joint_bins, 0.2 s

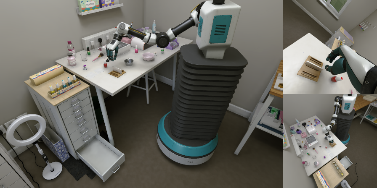R joints 53 -4 63 31 -85 -50, 661 -85 860, 6 8 -100, 55 83 10, 14, tips 15 32 125, 23 61 126, 7 61 125, -10 40 66, -22 39 59. Torso joints 299. Base. Camera 379 1083 1456, 4 -78 -62, -100 -6 1

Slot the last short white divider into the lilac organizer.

127 128 125 128 131 126 37 128 128 128 128 128 128 128 128 128 128 128 128 128 128 128 128 128 128 128
